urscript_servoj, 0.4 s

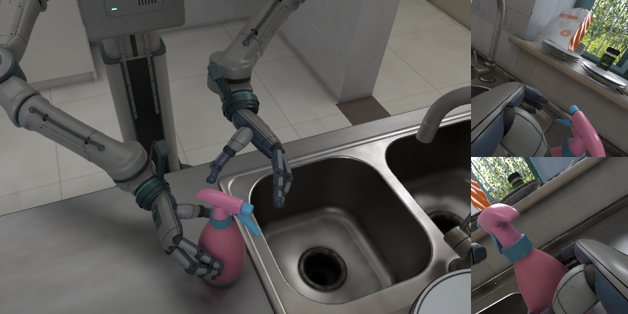R joints 71 28 92 69 -5 23 -27, 767 0 82, 44 83 -34, 88 -47 0, 78, tips 16 4 122, 21 97 121, 4 97 123, -13 98 120, -28 93 103. L joints 105 31 64 89 14 54 -29, 748 50 188, 64 -61 -46, -69 -72 -1, 93, tips 15 10 122, 21 -104 119, 4 -105 123, -13 -106 119, -28 -100 99. Torso joints 761. Camera 1151 -126 713, -65 25 -72, 35 94 1
servoj([1.2469, 0.4819, 1.6079, 1.2112, -0.0858, 0.3966, -0.4773]) # right
rq_move(41) # right
set_thumb([0.016, 0.004, 0.122]) # right
set_index([0.021, 0.097, 0.121]) # right
set_middle([0.004, 0.097, 0.123]) # right
set_ring([-0.013, 0.098, 0.120]) # right
set_little([-0.028, 0.093, 0.103]) # right
servoj([1.8413, 0.5481, 1.1252, 1.5453, 0.2435, 0.9387, -0.5113]) # left
rq_move(0) # left
set_thumb([0.015, 0.010, 0.122]) # left
set_index([0.021, -0.104, 0.119]) # left
set_middle([0.004, -0.105, 0.123]) # left
set_ring([-0.013, -0.106, 0.119]) # left
set_little([-0.028, -0.100, 0.099]) # left
set_torso([0.761])

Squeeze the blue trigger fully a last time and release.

servoj([1.2468, 0.4836, 1.6084, 1.2111, -0.0852, 0.3938, -0.4760]) # right
rq_move(0) # right
set_thumb([0.015, -0.011, 0.122]) # right
set_index([0.021, 0.105, 0.119]) # right
set_middle([0.004, 0.105, 0.123]) # right
set_ring([-0.013, 0.105, 0.120]) # right
set_little([-0.028, 0.100, 0.099]) # right
servoj([2.0413, 0.8120, 1.0857, 1.8482, 0.3317, 0.9845, -0.6270]) # left
set_ring([-0.013, -0.105, 0.120]) # left
set_little([-0.028, -0.102, 0.098]) # left
